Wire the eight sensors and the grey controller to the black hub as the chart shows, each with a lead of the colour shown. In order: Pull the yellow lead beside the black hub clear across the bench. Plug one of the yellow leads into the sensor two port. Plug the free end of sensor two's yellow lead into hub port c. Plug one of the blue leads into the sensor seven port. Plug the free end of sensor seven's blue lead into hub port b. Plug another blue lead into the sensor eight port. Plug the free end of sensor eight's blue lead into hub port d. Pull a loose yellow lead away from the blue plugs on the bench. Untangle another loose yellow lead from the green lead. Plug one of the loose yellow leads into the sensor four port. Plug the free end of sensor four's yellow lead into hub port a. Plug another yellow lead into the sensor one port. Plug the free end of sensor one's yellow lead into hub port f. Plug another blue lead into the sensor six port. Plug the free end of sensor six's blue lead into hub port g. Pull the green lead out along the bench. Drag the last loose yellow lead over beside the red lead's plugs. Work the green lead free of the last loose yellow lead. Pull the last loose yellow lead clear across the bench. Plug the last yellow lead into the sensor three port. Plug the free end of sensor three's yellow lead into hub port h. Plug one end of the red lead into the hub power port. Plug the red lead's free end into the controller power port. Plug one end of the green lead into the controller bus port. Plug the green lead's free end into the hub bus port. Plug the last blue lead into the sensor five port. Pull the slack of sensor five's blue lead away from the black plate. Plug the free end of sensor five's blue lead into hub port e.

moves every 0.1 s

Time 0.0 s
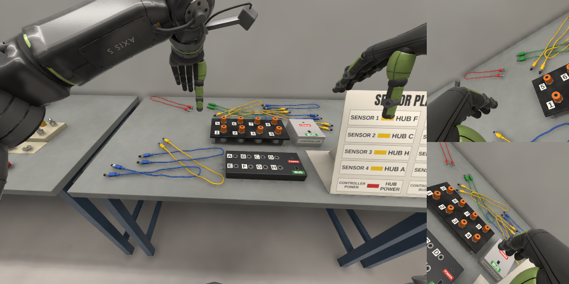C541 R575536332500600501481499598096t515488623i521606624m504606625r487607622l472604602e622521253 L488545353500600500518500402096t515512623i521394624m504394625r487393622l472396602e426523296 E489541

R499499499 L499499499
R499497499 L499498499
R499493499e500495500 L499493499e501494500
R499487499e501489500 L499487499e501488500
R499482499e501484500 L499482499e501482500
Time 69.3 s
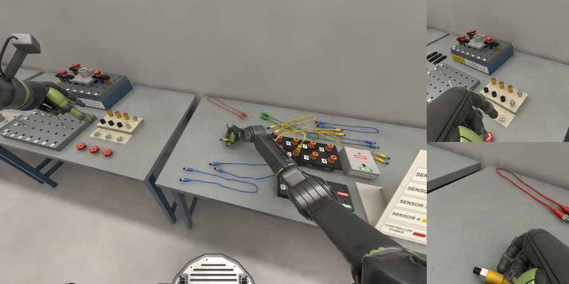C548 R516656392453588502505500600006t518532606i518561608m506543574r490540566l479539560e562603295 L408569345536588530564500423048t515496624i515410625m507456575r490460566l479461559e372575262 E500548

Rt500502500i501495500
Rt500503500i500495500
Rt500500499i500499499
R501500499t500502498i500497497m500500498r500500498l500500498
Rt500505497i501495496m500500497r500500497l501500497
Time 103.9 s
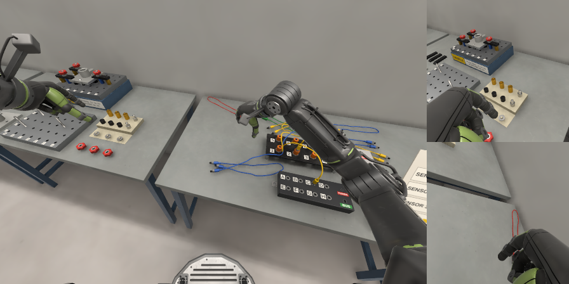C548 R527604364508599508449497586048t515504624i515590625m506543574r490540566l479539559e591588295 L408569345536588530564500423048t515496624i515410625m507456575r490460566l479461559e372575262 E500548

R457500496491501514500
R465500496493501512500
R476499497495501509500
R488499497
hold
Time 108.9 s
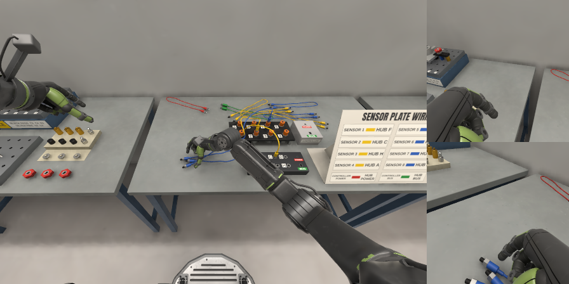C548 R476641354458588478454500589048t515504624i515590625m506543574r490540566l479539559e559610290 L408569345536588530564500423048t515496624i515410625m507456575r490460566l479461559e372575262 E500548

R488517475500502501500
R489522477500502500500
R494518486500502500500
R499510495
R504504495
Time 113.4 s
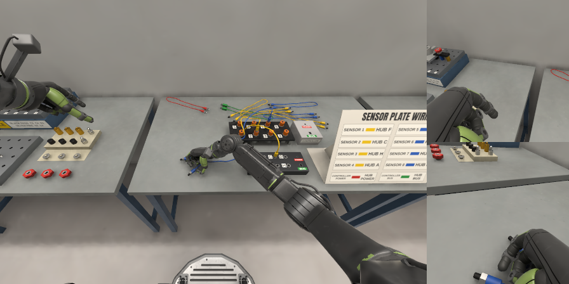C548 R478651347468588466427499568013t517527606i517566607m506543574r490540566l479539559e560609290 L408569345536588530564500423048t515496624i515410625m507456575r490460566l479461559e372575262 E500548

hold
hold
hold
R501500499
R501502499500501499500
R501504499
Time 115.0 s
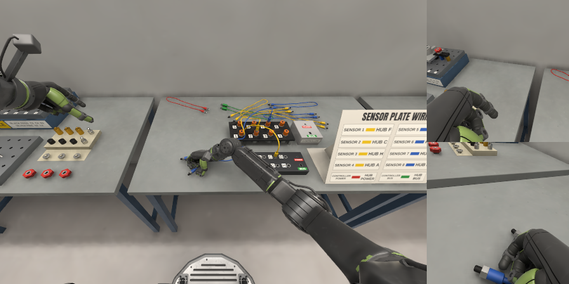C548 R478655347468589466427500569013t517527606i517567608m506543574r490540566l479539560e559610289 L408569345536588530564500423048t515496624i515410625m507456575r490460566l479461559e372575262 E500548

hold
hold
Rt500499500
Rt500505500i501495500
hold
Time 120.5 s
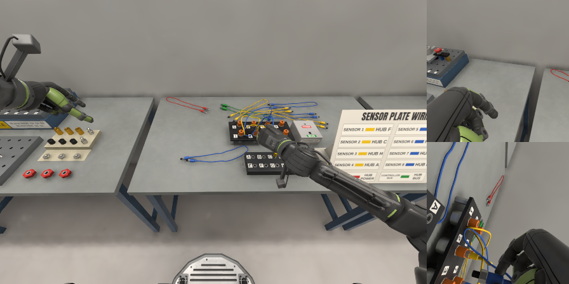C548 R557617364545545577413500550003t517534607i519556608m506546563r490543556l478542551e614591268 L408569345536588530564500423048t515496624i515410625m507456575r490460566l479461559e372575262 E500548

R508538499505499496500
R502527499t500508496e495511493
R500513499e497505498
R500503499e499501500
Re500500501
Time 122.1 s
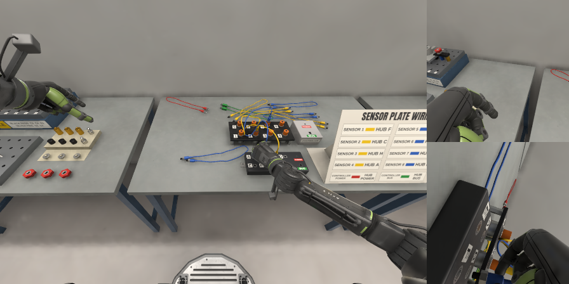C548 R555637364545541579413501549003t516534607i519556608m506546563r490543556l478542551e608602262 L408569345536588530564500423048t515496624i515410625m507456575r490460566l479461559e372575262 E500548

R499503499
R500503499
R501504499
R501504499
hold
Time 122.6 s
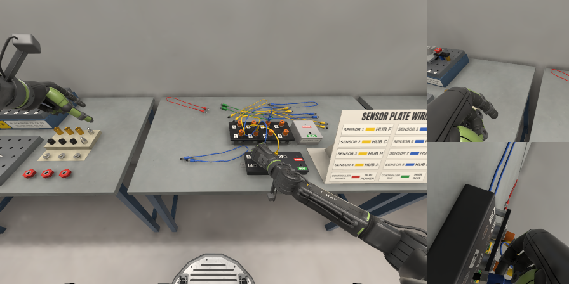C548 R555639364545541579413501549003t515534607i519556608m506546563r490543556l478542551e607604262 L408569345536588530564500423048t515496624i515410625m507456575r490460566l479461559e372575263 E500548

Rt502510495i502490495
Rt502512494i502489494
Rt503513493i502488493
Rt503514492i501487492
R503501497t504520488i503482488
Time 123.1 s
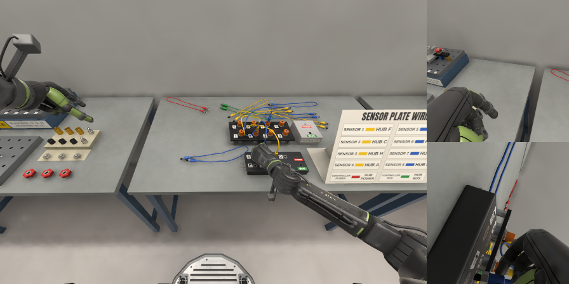C548 R555639364545541579413501549002t514534607i518556608m506546563r490543556l478542551e607604262 L408569345536588530564500423048t515496624i515410625m507456575r490460566l479461559e372575263 E500548

R507501495t505524484i505478484
R509501495
R507503496500501500500
R505505497i505477483
R504508497
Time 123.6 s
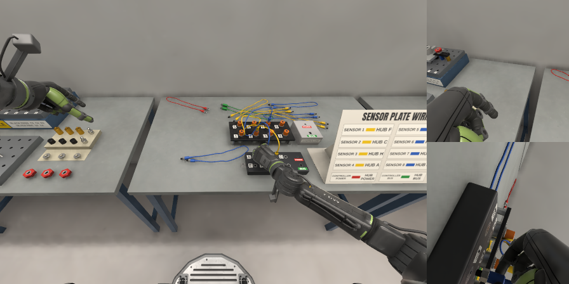C548 R557639363545541579413499550001t515535606i518557608m506546563r490543556l478542551e608603260 L408569345536588530564500423048t515496624i515410625m507456575r490460566l479461559e372575262 E500548

R504511498
R504512498
R504513497
R505513497
R505510498
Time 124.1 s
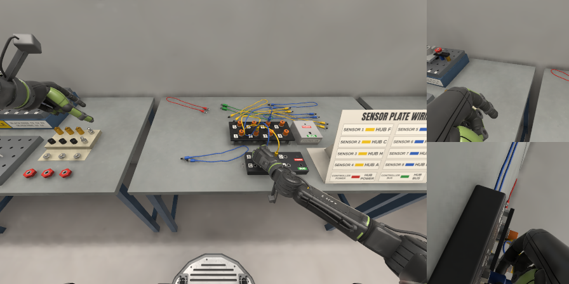C548 R557641364545541579413499550001t514536606i518557608m506546563r490543556l478542551e607605260 L408569345536588530564500423048t515496624i515410625m507456575r490460566l479461559e373575263 E500548

hold
R504510497
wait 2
R504507497t504514492i503485491
R504503497t501503499i501497499
R504503497499500499500t500498500i500501500
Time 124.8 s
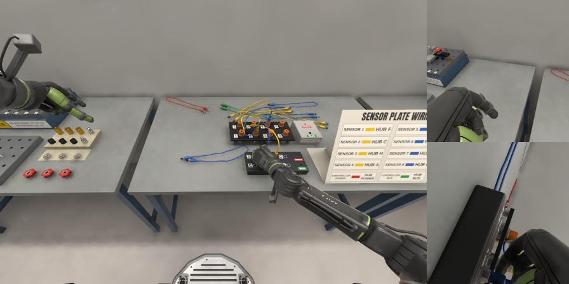C548 R557641363545541579413499550002t515535606i519558609m506546563r490543556l478542551e607604260 L408569345536588530564500423048t515496624i515410625m507456575r490460566l479461559e372575263 E500548

Rt499496500i499503500
R503502499t500493499i499507499m500499502r500499501l500499501
Rt501493500i499507499m500499505r500499502
Rt502497501i499505499m500500506r500498506l500499504
Rt502500501i500501500m500500506r500499504
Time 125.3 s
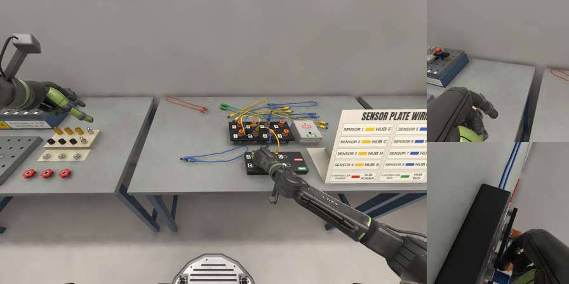C548 R557642363546541579413500550014t515527606i517567608m506545567r490542558l478541552e607604259 L408569345536588530564500423048t515496624i515410625m507456575r490460566l479461559e372575262 E500548

Ri500499500m500499505r500499507l501499506
Rt501501500m500499504r500499505
Ri500499500m500499503r500499503l501499504
R500498500m500500502r500500502
hold
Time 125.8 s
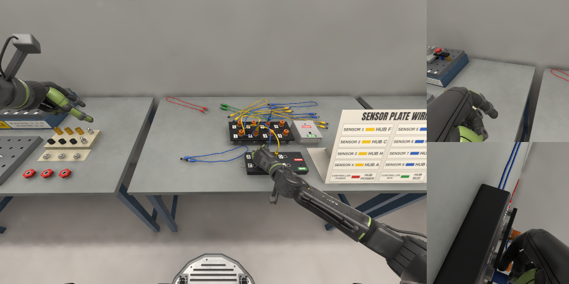C548 R557642363546541579413500550011t517529607i517566608m506543574r490540565l479539559e607604260 L408569345536588530564500423048t515496624i515410625m507456575r490460566l479461559e372575262 E500548

R500499499
hold
hold
R495490489t500498500i500501500
R490480480e508493497
R489467478i500501500e511487501
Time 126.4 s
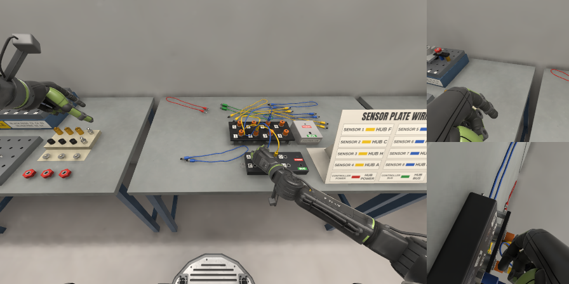C548 R555638359545541579413500550013t517528607i517566608m506544574r490541566l479539560e609603259 L408569345536588530564500423048t515496624i515410625m507456575r490460566l479461559e372575262 E500548

R491456482
R495452486499501502500
R500454490497503505500
R504468491494505509500
R506485490492506512500
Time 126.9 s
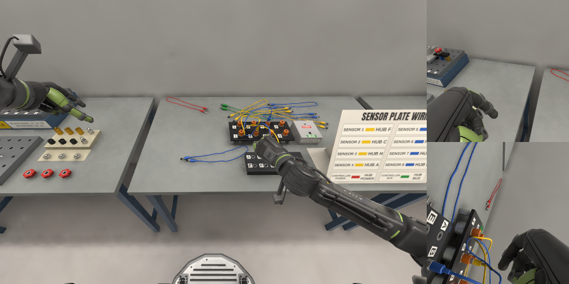C548 R552616352545548575416496553013t517527607i517567608m506544574r490541566l479539560e614595261 L408569345536588530564500423048t515496624i515410625m507456575r490460566l479461559e372575262 E500548

R508496491492508513500
R508500492492508514500
R506502493492508515500
R503503495491508514500
R500504497491508514500
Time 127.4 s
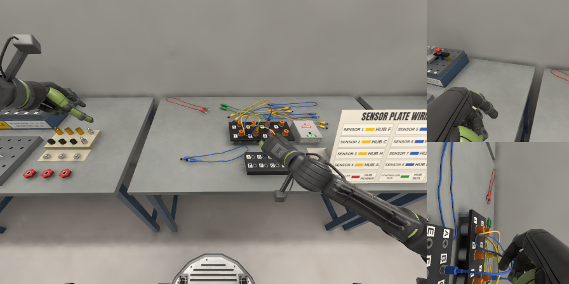C548 R555617347539571559427484567013t517527607i517567608m506544574r490541566l479539560e616593260 L408569345536588530564500423048t515496624i515410625m507456575r490460566l479461559e372575263 E500548

R498503500492508514500
R495503501492507514500
R492503502492507514500
R490503503492508514500
R489503504492508514500
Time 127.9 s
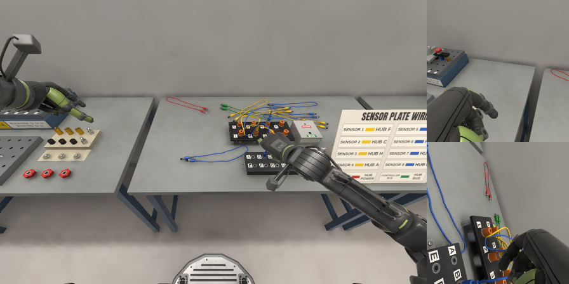C548 R551620348525587542443478579013t517527607i517567608m506544574r490541566l479539560e612597263 L408569345536588530564500423048t515496624i515410625m507456575r490460566l479461559e372575262 E500548

R487504504491508514500
R486503504492507514500
R484503504492507514500
R482504505492508514500
R479504505492508514500e482510512
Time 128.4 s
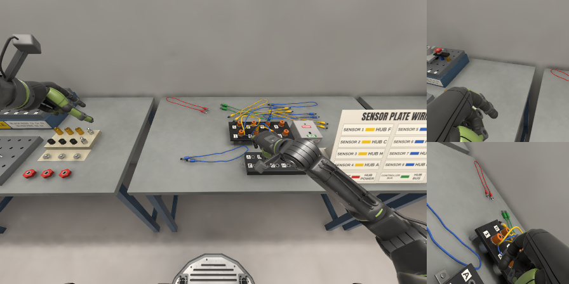C548 R542623350504597525462478590013t517527607i517567608m506544574r490541566l479539560e604603268 L408569345536588530564500423048t515496624i515410625m507456575r490460566l479461559e372575262 E500548

R476504505492507514500
R471504507492507514500
R465504508492508514500
R458503508492508514500
R454503509493507513500
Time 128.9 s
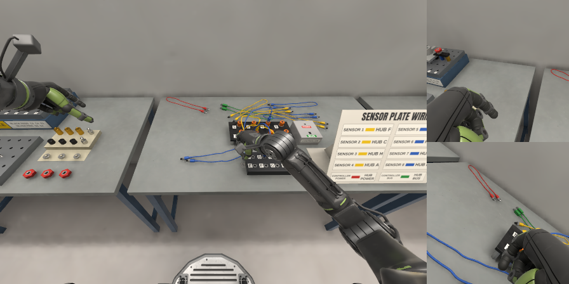C548 R523626354480597510481486597013t517527607i517567608m506544574r490541566l479539560e589610276 L408569345536588530564500423048t515496624i515410625m507456575r490460566l479461559e372575262 E500548

R452503509494506512500
R452504509494506511500
R452504509494506511500
R452506509494506511500e465500514
R455513508494506510500e478493516
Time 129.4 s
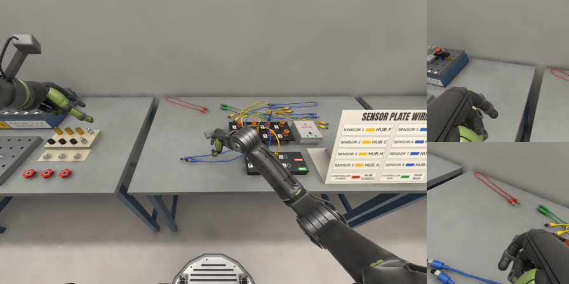C548 R495629359460592502494496600013t517527607i517567608m506544574r490541566l479539560e567614283 L408569345536588530564500423048t515496624i515410625m507456575r490460566l479461559e372575262 E500548

R461520506496505508500e482493513
R475523503498503505500e486500503
R489522500
R498514499
hold
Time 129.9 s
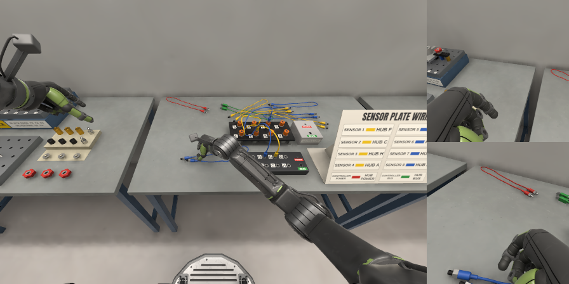C548 R482640361453588500499500600013t517527607i517567608m506544574r490541566l479539560e561613285 L408569345536588530564500423048t515496624i515410625m507456575r490460566l479461559e372575262 E500548

hold
hold
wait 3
R502499499
hold
hold
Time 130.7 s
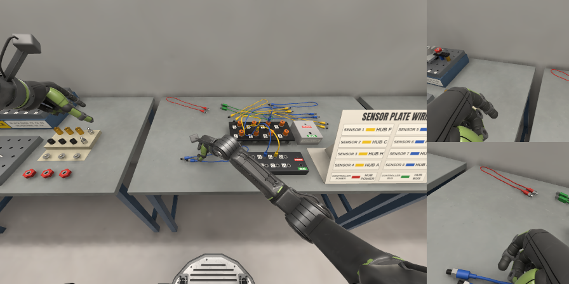C548 R483640361453588500499500600013t517527607i517567608m506544574r490541566l479539560e561613285 L408569345536588530564500423048t515496624i515410625m507456575r490460566l479461559e372575262 E500548

hold
R496506498500501501500
R491514497500503501500
R488520497500504500500
R487521497500504500500
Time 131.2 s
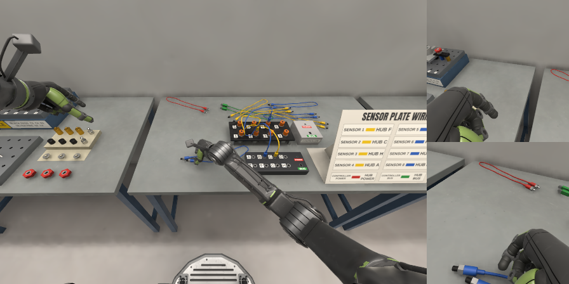C548 R479647361453588502503500600013t517527607i517567608m506544574r490541566l479539560e557615283 L408569345536588530564500423048t515496624i515410625m507456575r490460566l479461559e372575262 E500548

R490516497
R495509498
R499504499
hold
hold
hold
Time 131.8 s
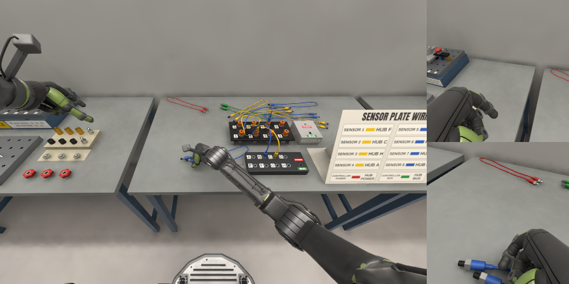C548 R476651360453588502505500600013t517527607i517567608m506544574r490541566l479539560e554616282 L408569345536588530564500423048t515496624i515410625m507456575r490460566l479461559e372575262 E500548

hold
R500500499
R500503499500501500500
R501504499
R501504499
R501504499
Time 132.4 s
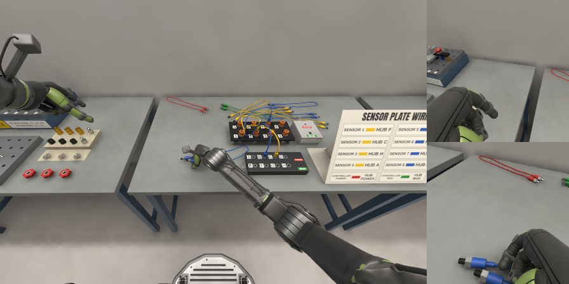C548 R476653360453588502505500600013t517527607i517567608m506544574r490541566l479539560e553617281 L408569345536588530564500423048t515496624i515410625m507456575r490460566l479461559e372575262 E500548

R501505499
R501505500
R501505499
R501498499
Ri499502501
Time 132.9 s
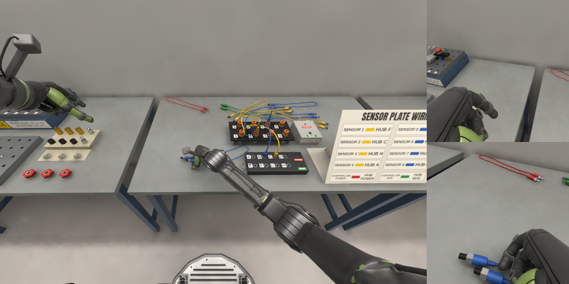C548 R476654360453588503505500600013t517527607i518567608m506544574r490541566l479539560e553617281 L408569345536588530564500423048t515496624i515410625m507456575r490460566l479461559e372575263 E500548

hold
hold
hold
hold
hold
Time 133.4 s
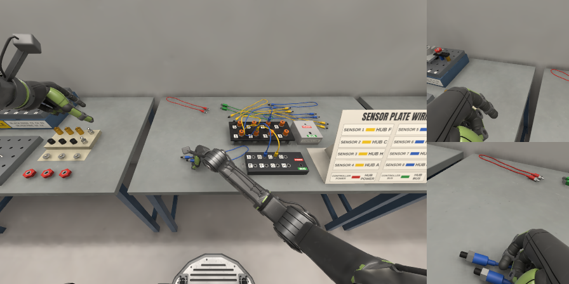C548 R476654360453588503505500600014t517527607i517567608m506544574r490541566l479539560e553617281 L408569345536588530564500423048t515496624i515410625m507456575r490460566l479461559e372575262 E500548

Rt501505500i501495500
hold
Ri500495500
Rt500502500i500495500
Ri500495500
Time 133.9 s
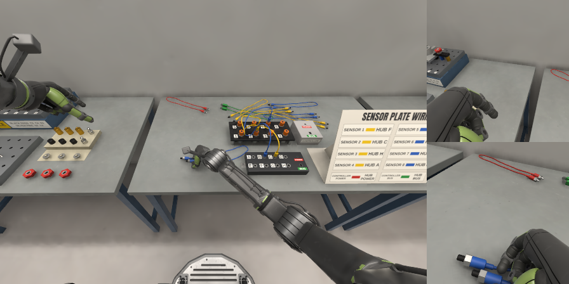C548 R476654360453588503505500600005t518532607i518561608m506544574r490541566l479539560e553617281 L408569345536588530564500423048t515496624i515410625m507456575r490460566l479461559e372575262 E500548

Rt500502500i501495500
Rt500503500i501495500
Rt500499500i500499500
R501500499t500502498i500497498m500500499r500500499
Rt500505497i501495497m500500497r500500497l500500498
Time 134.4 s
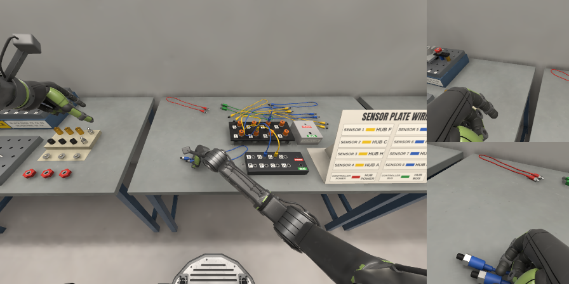C548 R476654360453588503505500600003t518533606i518557608m506544574r490541566l479539559e553617281 L408569345536588530564500423048t515496624i515410625m507456575r490460566l479461559e372575262 E500548

Rt500507497i501493497l501500497
R501500499m500500497r500500497
Rt500506497i501494497m500500497r500500497l501501497
R501501499i501493497m500500497
Rt500507497m500500497r500500497l500500498
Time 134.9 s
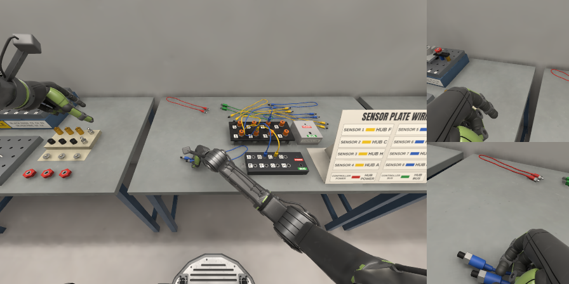C548 R476655360453588503505500600002t518533606i518557608m507544568r491540561l479540555e553617281 L408569345536588530564500423048t515496624i515410625m507456575r490460566l479461559e372575263 E500548

Rm500500497r500500497l500500498
Rm500500497l500500498
Rm500500497r499501497l500501498
hold
Rm500501498l500501499
hold
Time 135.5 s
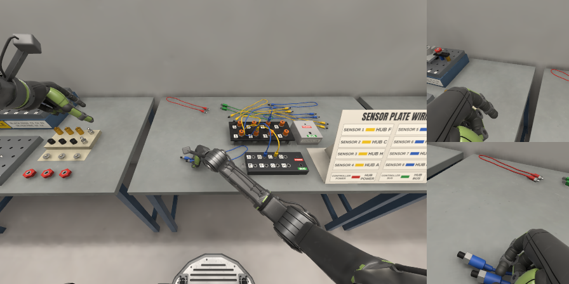C548 R476654360453588503505500600003t518533607i518557608m507545564r490541557l479541552e553617281 L408569345536588530564500423048t515496624i515410625m507456575r490460566l479461559e372575263 E500548

R501493498t501511494i502489494r500502499
R501479498t501516491i503485491
R501462500t501515492i503486491l500501499
R503452501501499499500t500510495i502490494
R506448504502498497500t500509496i501491495
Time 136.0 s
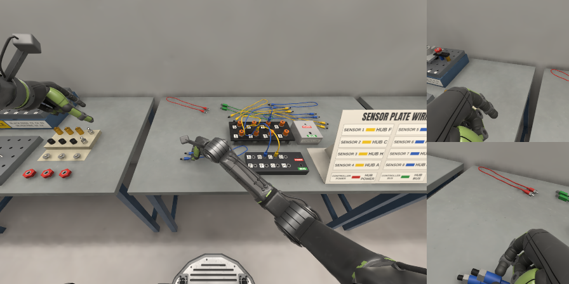C548 R477638361454589503505499600002t518534607i518557608m507545563r490543556l478542551e554615284 L408569345536588530564500423048t515496624i515410625m507456575r490460566l479461559e372575262 E500548

R511448509503496495500t500510495i502490494e505480524
R514450513504495493500t500512494i502488493e507476527
R517452516505495492500t500511494i502489494m500500499e507474527
R519453517505495492500t500508496i502492496r500500499
R519452517505494491500
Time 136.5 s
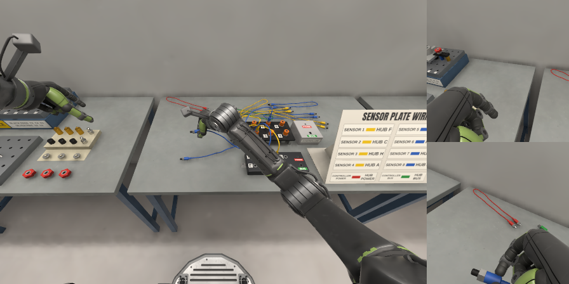C548 R486611369466594507495491599002t518534607i519557609m507545562r490543556l478542551e558602297 L408569345536588530564500423048t515496624i515410625m507456575r490460566l479461559e372575262 E500548

R519453517505494491500i502492495
R520454518506494491500
R520454518506494491500
R520454518506494491500
R521455519506494491500
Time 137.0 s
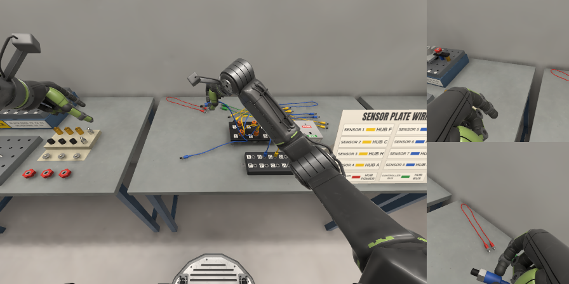C548 R497587380482597514481482597002t518534607i519557609m507545562r490543555l478542551e561586307 L408569345536588530564500423048t515496624i515410625m507456575r490460566l479461559e372575262 E500548

R524458521507494489500
R526465523508493488500
R528474525509492487500t500510495i501491494
R530483527509491487500t501511494i502489493
R530492527509491487500t501513493i502488492
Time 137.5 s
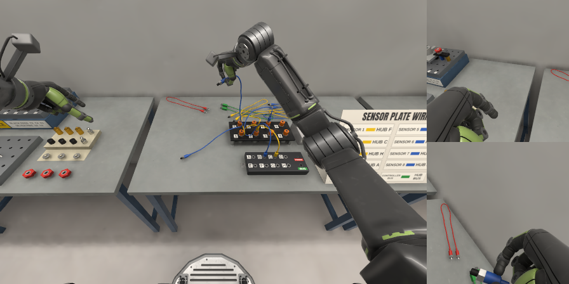C548 R512573395502596528462475589003t518534607i523557609m507545562r490543555l478542551e565571312 L408569345536588530564500423048t515496624i515410625m507456575r490460566l479461559e372575262 E500548

R530497527510491487500t501514492i501486491
R531499526510491487500t502516491i498485490
R532499523509492487500t503517490
R534499519509492487500e516494497
R535500514510491486500e520496496
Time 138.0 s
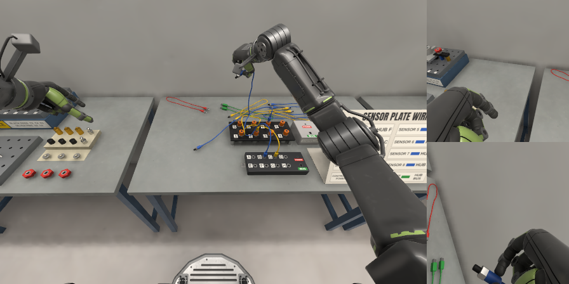C548 R530572408520587545441474577003t518533607i519557609m507545562r490543555l478542551e572566312 L408569345536588530564500423048t515496624i515410625m507456575r490460566l479461559e372575262 E500548

R539501510509491486500
R542501505509491487500
R544502501509491487500t502513493i501488493
R545506499509491487500t502511494i501490494
R546511498509491487500t502509495i501492496
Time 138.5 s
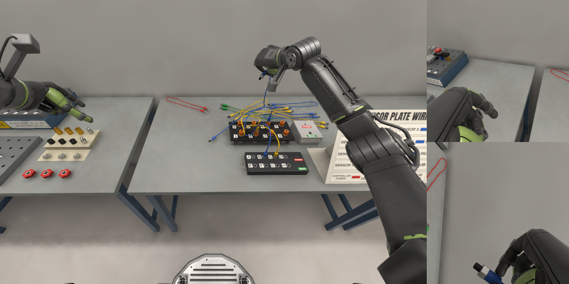C548 R553574411532571563423480561003t518533607i518557609m507545562r490543555l478542551e587569306 L408569345536588530564500423048t515496624i515410625m507456575r490460566l479461559e372575262 E500548

R546519498509492487500
R544526498508492487500
R542531498508492488500
R541535498508492489500
R538538498507493489500
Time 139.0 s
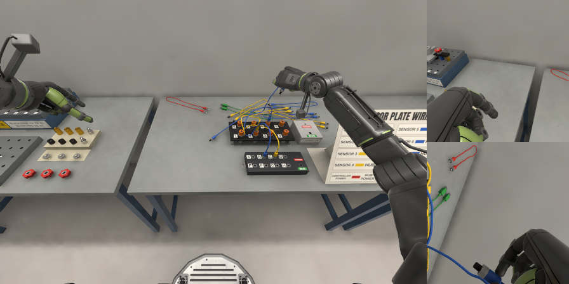C548 R577590411535552578412492546003t519533607i518557609m507545562r490543555l478542551e601576294 L408569345536588530564500423048t515496624i515410625m507456575r490460566l479461559e372575262 E500548

R536540498507493489500
R530542498506494491500
R523545499505496493500
R513542499503497496500
R505534499501499498500
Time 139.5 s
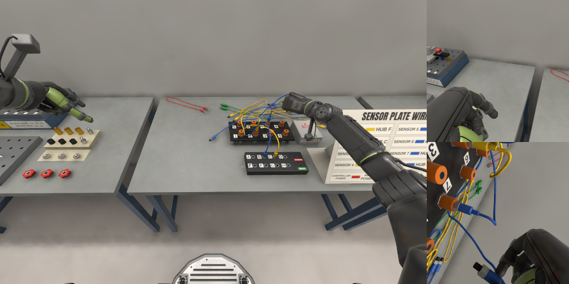C548 R589613411535541584408500538003t519533607i518557609m507545562r490543555l478542551e603584288 L408569345536588530564500423048t515496624i515410625m507456575r490460566l479461559e372575262 E500548

R501521499
R499508499
hold
hold
hold
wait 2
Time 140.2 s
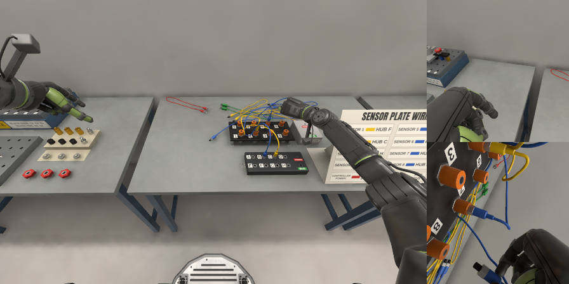C548 R589617411535541584408500539003t519533607i518557609m507545562r490543555l478542551e601586288 L408569345536588530564500423048t515496624i515410625m507456575r490460566l479461559e372575262 E500548

R499498498
hold
hold
hold
R500503500504500498500
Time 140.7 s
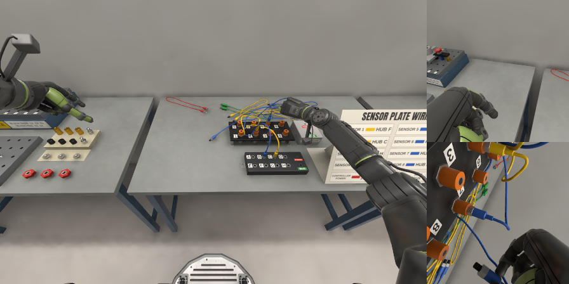C548 R589617411536540584408501539003t519533607i518557609m507545562r490543555l478542551e601586288 L408569345536588530564500423048t515496624i515410625m507456575r490460566l479461559e372575262 E500548

R499509501508500496500
R497515501510499495500
R498517501510500494500
R500516500507501496500
R501511499
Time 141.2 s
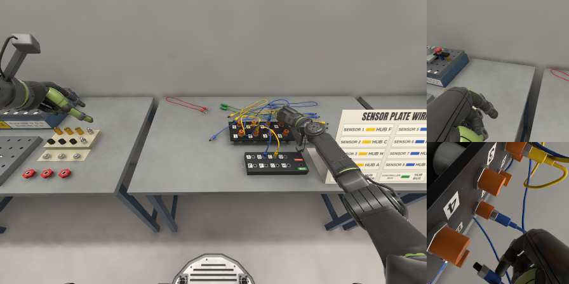C548 R589625412538525589408502539003t519533607i518557609m507545562r490543555l478542551e593598287 L408569345536588530564500423048t515496624i515410625m507456575r490460566l479461559e372575262 E500548

R500504499
R500500499
hold
hold
R500500499
R500502498
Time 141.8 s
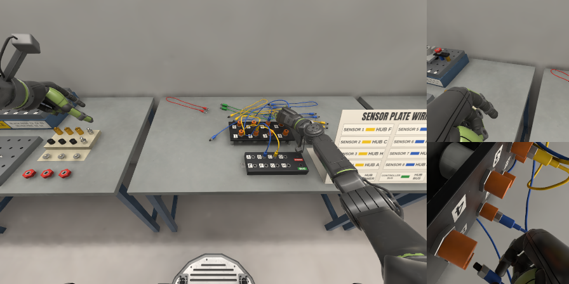C548 R588626412538525589408503539003t519533607i518557609m507545562r490543555l478542551e591599287 L408569345536588530564500423048t515496624i515410625m507456575r490460566l479461559e372575262 E500548

R500503498
R500503499
R500503499
R501504498
Rt501511494i502491495
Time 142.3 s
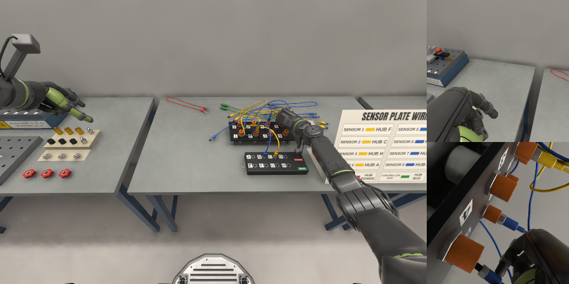C548 R589628412538524589408502539003t518533607i518557609m507545562r490543555l478542551e589600287 L408569345536588530564500423048t515496624i515410625m507456575r490460566l479461559e372575262 E500548

Rt501512493i502489494
Rt501514492i502488492
Rt501515491i503487491
Rt502516491i501485490
R501502498i498484489
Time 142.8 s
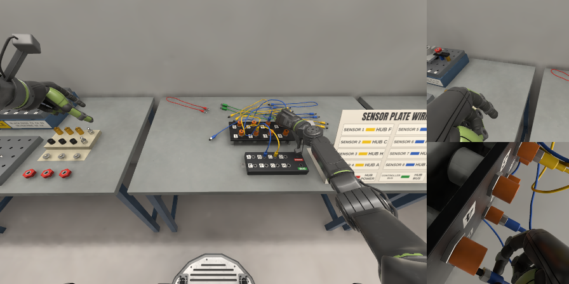C548 R589629412538525589408503539002t515534606i520557609m507545562r490543555l478542551e589600287 L408569345536588530564500423048t515496624i515410625m507456575r490460566l479461559e372575262 E500548

Rt505516491
Ri502484490
hold
R500497499
R500494499
